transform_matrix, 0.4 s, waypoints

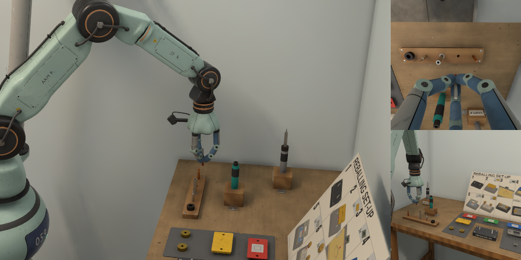R 450 260 916, 1 0 -100, 47 88 0, 0, tips 0 -8 146, 7 4 147, -8 4 146. Base. Camera 653 -1252 1696, -14 90 -41, 99 16 2
matrix: -0.885 0.466 0.010 0.450 0.466 0.885 -0.001 0.260 -0.009 0.004 -1.000 0.916; gripper: 0.000; thumb: 0.000 -0.008 0.146; index: 0.007 0.004 0.147; middle: -0.008 0.004 0.146
base: 0.000 0.000 0.000

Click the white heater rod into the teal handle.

matrix: -0.885 0.466 0.008 0.511 0.466 0.885 -0.003 0.237 -0.008 0.001 -1.000 0.973; thumb: 0.000 -0.004 0.145; index: 0.002 0.001 0.144; middle: -0.002 0.000 0.143
